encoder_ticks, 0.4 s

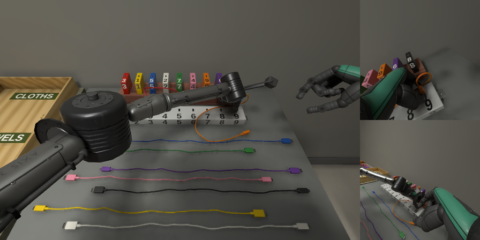R joints -4 51 30 116 99 -73 -5, 424 -304 235, 3 57 -82, 90 34 27, 14, tips 15 27 124, 15 67 125, 6 44 74, -10 40 66, -21 39 59. L joints 77 -12 -91 49 40 -52 81, 588 -206 52, 2 -28 -96, -100 1 -3, 7, tips 16 -32 124, 16 -62 126, 7 -45 63, -10 -43 56, -22 -42 51. Torso joints 269. Base. Head 0 44. Camera 124 0 519, 65 0 -76, 0 -100 0
1999,2630,2386,3368,3179,1223,1990,14,15,27,124,15,67,125,6,44,74,-10,40,66,-21,39,59,2918,1915,1015,2602,2501,1453,2971,7,16,-32,124,16,-62,126,7,-45,63,-10,-43,56,-22,-42,51,269,0,0,2048,2049,2548

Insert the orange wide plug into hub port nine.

1999,2630,2386,3368,3179,1223,1990,14,15,27,124,15,67,126,6,44,73,-10,40,65,-21,40,59,2929,1901,1019,2589,2511,1428,2959,12,15,-29,124,15,-65,125,7,-45,63,-10,-43,57,-22,-42,51,270,0,0,2048,2049,2548
